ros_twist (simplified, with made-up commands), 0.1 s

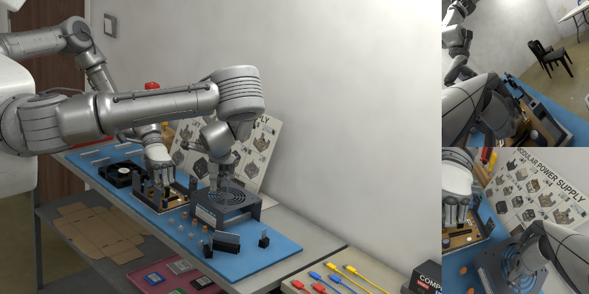R 644 -173 111, 0 0 -100, 87 49 0, 9, tips 17 33 123, 18 69 123, 7 47 80, -11 43 71. L 557 -13 48, -8 -29 -95, 26 92 -30, 0, tips 23 -48 87, 19 -47 133, 6 -47 80, -11 -44 72. Base. Camera -435 -1270 922, 64 65 -41, 74 -67 9

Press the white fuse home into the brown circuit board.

right_twist: {linear: {x: 0.002, y: 0.003, z: -0.001}, angular: {x: 0.00, y: 0.00, z: 0.00}}
right_gripper: {position: 0.009}
right_thumb: {thumb_x: 0.000, thumb_y: 0.000, thumb_z: 0.000}
right_index: {index_x: 0.000, index_y: 0.000, index_z: 0.000}
right_middle: {middle_x: 0.000, middle_y: 0.000, middle_z: 0.000}
right_ring: {ring_x: 0.000, ring_y: 0.000, ring_z: 0.000}
left_twist: {linear: {x: 0.000, y: 0.000, z: 0.000}, angular: {x: 0.00, y: 0.00, z: 0.00}}
left_gripper: {position: 0.000}
left_thumb: {thumb_x: 0.000, thumb_y: 0.000, thumb_z: 0.000}
left_index: {index_x: -0.006, index_y: -0.033, index_z: 0.020}
left_middle: {middle_x: 0.000, middle_y: 0.000, middle_z: 0.000}
left_ring: {ring_x: 0.000, ring_y: 0.000, ring_z: 0.000}
cmd_vel: {linear: {x: 0.000, y: 0.000}, angular: {z: 0.00}}
